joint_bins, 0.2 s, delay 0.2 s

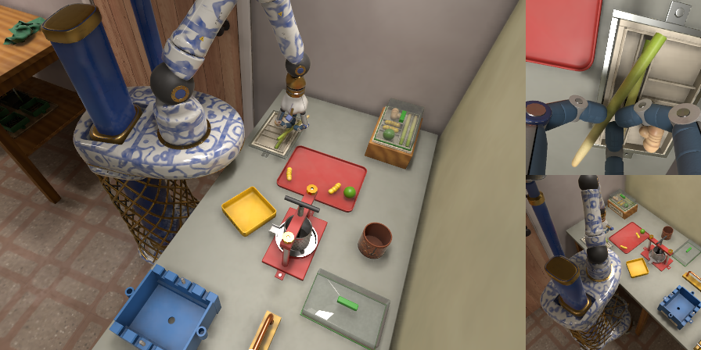R joints -44 35 -10 125 15 21 -127, 364 207 66, 0 -1 -100, -85 53 -1, 8, tips 0 -16 133, 8 6 132, -9 6 131. Torso joints 591. Base. Camera 446 -669 882, -13 61 -78, 98 21 0

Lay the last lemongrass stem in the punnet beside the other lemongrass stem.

127 130 130 128 123 126 123 9 128 128 128 128 128 128 128 128 128 128 128 128 128
